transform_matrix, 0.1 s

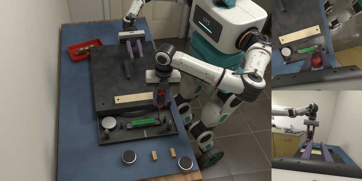R 489 -30 226, 27 96 -6, 96 -27 0, 32. L 495 212 169, 0 1 -100, -92 40 0, 32. Base. Camera 901 807 1020, -30 -61 -74, -90 43 1
right matrix: 0.017 0.963 0.269 0.489 0.055 -0.269 0.961 -0.030 0.998 -0.002 -0.058 0.226; gripper: 0.032
left matrix: -0.396 -0.918 -0.002 0.495 -0.918 0.396 0.005 0.212 -0.004 0.004 -1.000 0.169; gripper: 0.032
base: 0.000 0.000 0.000

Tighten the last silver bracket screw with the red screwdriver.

left matrix: 0.117 -0.993 -0.005 0.496 -0.993 -0.117 0.003 0.211 -0.004 0.004 -1.000 0.169; gripper: 0.018
